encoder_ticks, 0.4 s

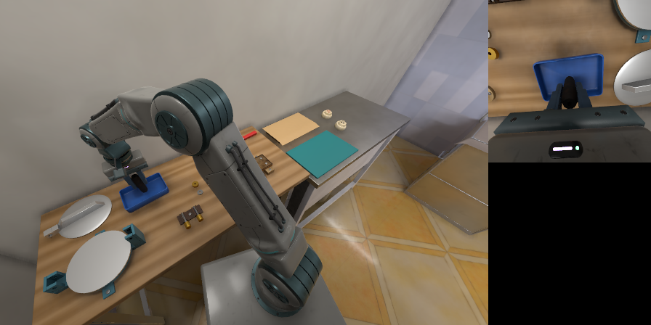R joints -32 32 15 88 -9 62 32, 462 376 67, -1 0 -100, -31 95 0, 25. Torso joints 390. Camera -1 127 580, 65 -20 -74, -29 -96 0
1679,2407,2221,3051,1947,2751,2409,25,390

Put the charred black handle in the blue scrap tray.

1678,2420,2219,3064,1944,2725,2412,0,390
